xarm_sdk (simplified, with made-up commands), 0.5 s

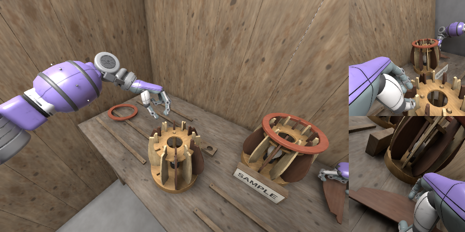R 327 -608 42, 0 0 -100, 73 68 0, 33, tips 15 14 111, 16 80 113, 6 44 64, -10 42 57. L 516 27 261, -37 -29 -88, -38 91 -15, 20, tips 15 -29 125, 24 -64 126, 6 -64 125, -10 -40 66. Base. Camera 147 -4 558, 77 -4 -64, -5 -100 0
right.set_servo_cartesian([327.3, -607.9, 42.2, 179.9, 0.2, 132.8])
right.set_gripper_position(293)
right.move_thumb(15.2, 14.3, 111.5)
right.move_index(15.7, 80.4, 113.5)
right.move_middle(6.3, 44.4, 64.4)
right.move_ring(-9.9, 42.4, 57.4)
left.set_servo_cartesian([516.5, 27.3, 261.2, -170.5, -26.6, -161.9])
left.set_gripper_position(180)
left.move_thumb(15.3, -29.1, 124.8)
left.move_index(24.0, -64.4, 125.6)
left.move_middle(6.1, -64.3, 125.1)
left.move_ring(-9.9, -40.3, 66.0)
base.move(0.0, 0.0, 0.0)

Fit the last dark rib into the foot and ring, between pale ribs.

right.set_servo_cartesian([301.2, -577.8, 68.6, 184.2, -8.0, 135.4])
right.set_gripper_position(160)
right.move_thumb(16.2, 29.8, 108.0)
right.move_index(17.6, 64.0, 108.9)
right.move_middle(6.3, 45.4, 63.1)
right.move_ring(-9.9, 42.9, 56.1)
left.set_servo_cartesian([495.5, 28.1, 285.1, -165.7, -16.8, -173.8])
left.set_gripper_position(182)
left.move_thumb(15.5, -29.0, 124.8)
left.move_index(24.0, -64.5, 125.6)
left.move_middle(6.1, -64.8, 125.9)
left.move_ring(-9.9, -40.3, 66.1)
base.move(0.1, 0.1, 0.0)
